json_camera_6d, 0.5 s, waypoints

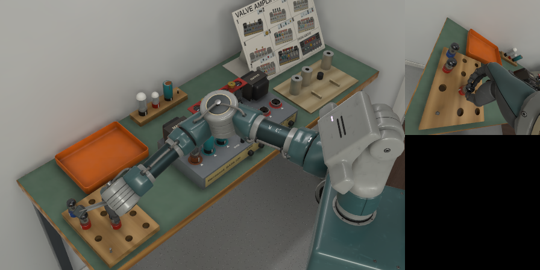R -248 223 1340, 1 71 70, -40 -64 65, 20, tips 15 27 124, 24 64 125, 6 62 125, -10 40 62, -21 39 56. Base. Camera 1175, 0 -71 -70
{"arm": {"position": [-0.248, 0.223, 1.340], "rotation": [-0.914, 0.292, -0.280, -0.405, -0.641, 0.653], "gripper": 0.020, "thumb": [0.015, 0.027, 0.124], "index": [0.024, 0.064, 0.125], "middle": [0.006, 0.062, 0.125], "ring": [-0.010, 0.040, 0.062], "little": [-0.021, 0.039, 0.056]}, "base": [0.000, 0.000, 0.000]}

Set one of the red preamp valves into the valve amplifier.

{"arm": {"position": [-0.246, 0.199, 1.320], "rotation": [-0.914, 0.296, -0.276, -0.405, -0.651, 0.642], "gripper": 0.005, "thumb": [0.016, 0.043, 0.120], "index": [0.023, 0.056, 0.123], "middle": [0.005, 0.056, 0.122], "ring": [-0.010, 0.041, 0.057], "little": [-0.021, 0.040, 0.052]}, "base": [0.000, 0.000, 0.000]}
